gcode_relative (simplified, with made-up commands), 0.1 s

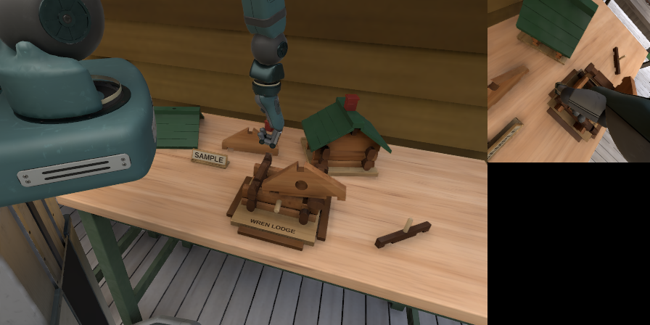R 400 200 982, -48 37 -80, 63 -49 -60, 0, tips 74 75 85, 22 57 85, 5 58 90. Base. Camera 132 -428 1375, 30 76 -57, 93 -35 2

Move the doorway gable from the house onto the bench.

G91 G1 X-2.0 Y-23.9 Z6.1
